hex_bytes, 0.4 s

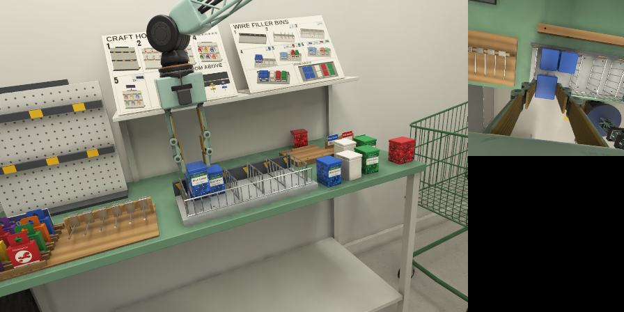R -147 255 766, 2 100 0, 95 -2 32, 55. Base. Camera 425, -4 32 95, 99 12 0

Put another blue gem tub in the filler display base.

8068038F5800800800C2B800800800
